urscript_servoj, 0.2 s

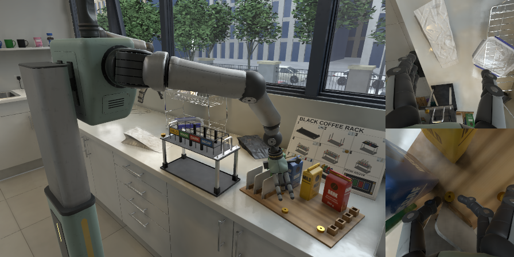R joints 80 46 -122 64 -47 -5 -103, 597 -493 48, 15 -20 -97, -80 -60 0, 31, tips 0 -25 145, 23 103 129, 0 24 147, -23 103 129. L joints 120 48 -134 84 -72 22 -70, 575 415 310, 0 0 -100, 98 -20 0, 126, tips 0 76 145, 23 -74 147, 0 -74 147, -23 -74 147. Torso joints 869. Base. Camera -325 -874 661, 66 67 -34, 71 -71 -2
servoj([1.3938, 0.7980, -2.1343, 1.1110, -0.8278, -0.0807, -1.8034]) # right
rq_move(192) # right
set_thumb([0.000, -0.025, 0.145]) # right
set_index([0.023, 0.103, 0.129]) # right
set_middle([0.000, 0.024, 0.147]) # right
set_ring([-0.023, 0.103, 0.129]) # right
servoj([2.0903, 0.8366, -2.3337, 1.4604, -1.2483, 0.3767, -1.2164]) # left
rq_move(0) # left
set_thumb([0.000, 0.076, 0.145]) # left
set_index([0.023, -0.074, 0.147]) # left
set_middle([0.000, -0.074, 0.147]) # left
set_ring([-0.023, -0.074, 0.147]) # left
set_torso([0.869])
set_base([0.000, 0.000, 0.0000])

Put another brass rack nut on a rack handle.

servoj([1.3502, 0.7707, -2.1345, 1.0595, -0.7936, -0.0712, -1.8084]) # right
rq_move(191) # right
set_thumb([0.000, -0.026, 0.145]) # right
set_middle([0.000, 0.023, 0.147]) # right
set_ring([-0.023, 0.103, 0.128]) # right
